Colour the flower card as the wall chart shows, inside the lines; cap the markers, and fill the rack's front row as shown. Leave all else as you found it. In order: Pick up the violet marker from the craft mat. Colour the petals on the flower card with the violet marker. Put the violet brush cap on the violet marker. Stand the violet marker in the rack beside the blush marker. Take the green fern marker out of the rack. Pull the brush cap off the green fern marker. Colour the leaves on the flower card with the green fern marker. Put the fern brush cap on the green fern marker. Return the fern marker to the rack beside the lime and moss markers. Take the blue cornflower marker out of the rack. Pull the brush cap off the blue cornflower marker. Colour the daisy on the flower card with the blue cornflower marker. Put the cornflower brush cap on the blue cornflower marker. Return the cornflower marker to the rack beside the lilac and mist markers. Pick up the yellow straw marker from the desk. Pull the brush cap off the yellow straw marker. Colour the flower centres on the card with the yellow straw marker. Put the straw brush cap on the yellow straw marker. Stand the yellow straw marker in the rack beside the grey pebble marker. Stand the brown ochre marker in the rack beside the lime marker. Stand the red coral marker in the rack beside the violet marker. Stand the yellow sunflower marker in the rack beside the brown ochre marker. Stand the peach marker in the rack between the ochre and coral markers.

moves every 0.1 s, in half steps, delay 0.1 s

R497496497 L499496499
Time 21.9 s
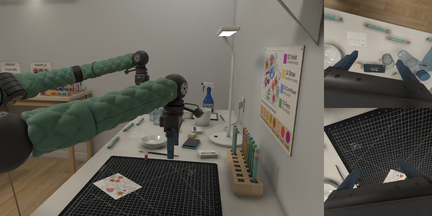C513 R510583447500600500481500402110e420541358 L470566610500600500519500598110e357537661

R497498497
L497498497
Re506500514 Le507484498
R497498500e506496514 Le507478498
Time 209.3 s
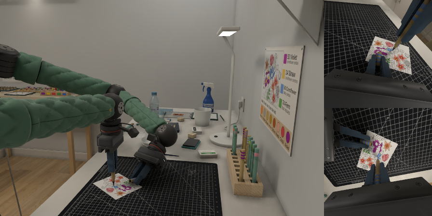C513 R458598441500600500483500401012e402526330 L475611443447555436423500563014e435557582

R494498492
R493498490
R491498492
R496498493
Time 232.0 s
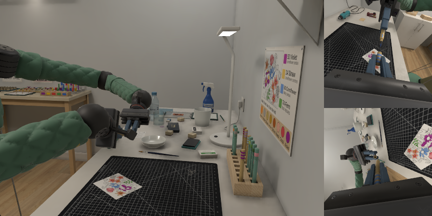C513 R465566445515541590493591459012e368557308 L469576467484543411402500518014e412543624

R500500520 L499498499500500500500
R497500514
hold
hold
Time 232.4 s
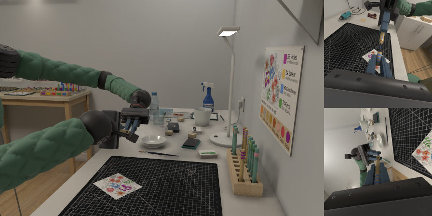C513 R466566450516534593494594466012e368562310 L469575467485542411401500517014e412542624

R499498499
hold
hold
hold
R496498501
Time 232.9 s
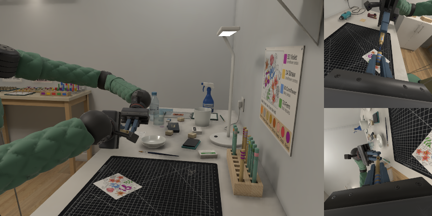C513 R466566450516534593494594466012e368563310 L469575467485542411401500517014e412542624

R497500503
R500502508
R500504514
R500504520
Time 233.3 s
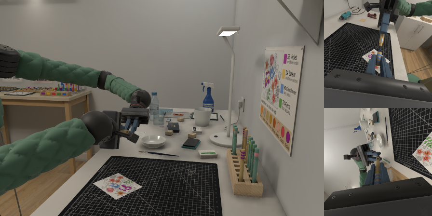C513 R466567451516534593494594466012e369563311 L469575467485542411401500517014e412542624

R500504523e519506518
R500506523e519506518
R502506521e519506518 L497496497
R500504517 L497496494
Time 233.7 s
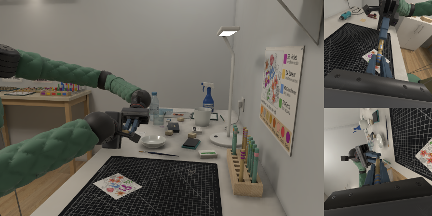C513 R467569457516534593494594466012e372563314 L469575467485542411401500517014e412542624

R499502513 L496494490
R499502513 L495492485
R500504517 L494490480
R499504521 L491488478
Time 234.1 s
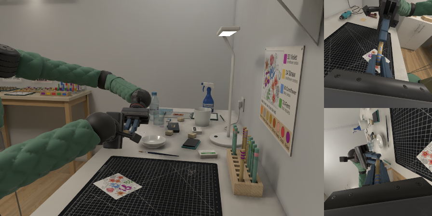C513 R467569457516534592494594466012e373563314 L469575467485543411401500517014e412542624

R498506523 L490488476
hold
L491490475
hold
hold
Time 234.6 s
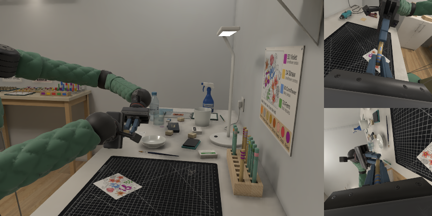C513 R467569457516534593494594466012e373564315 L469575467485544411401500516014e412541624

R498506520 L491492478
R496504516 L491492483
R496502510 L493494487
R494500503 L494496494
R496498499 L496498499
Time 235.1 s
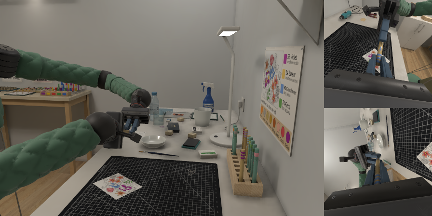C513 R467569457516534593494594466012e373564314 L469575467485543411401500517014e412542624

R496496496 L497498500
L499498501
hold
hold
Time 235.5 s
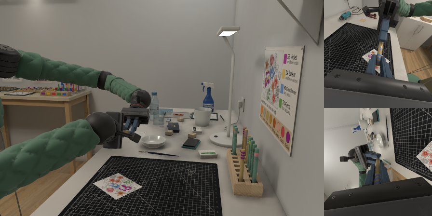C513 R467569458516534592494594466012e373564314 L469575467485542411401500517014e412543624

R497496494500500500516
hold
hold
hold
hold
